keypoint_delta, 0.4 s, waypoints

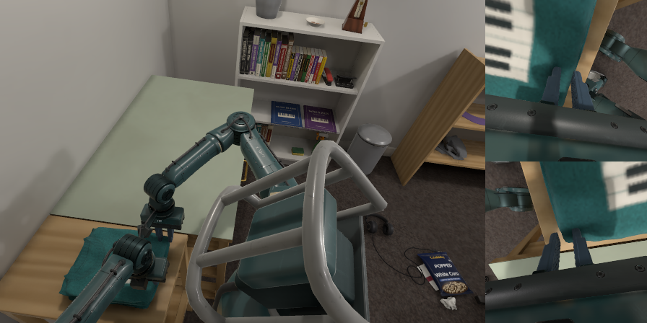R -165 761 414, -1 99 -11, -100 0 6, 20. L -179 760 287, 1 99 11, 100 -1 -6, 17. Base. Camera 826, 7 71 71, 100 -9 0

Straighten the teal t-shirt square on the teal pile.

R502476501552501495446500502 L501478499554499498447500504 B500500500
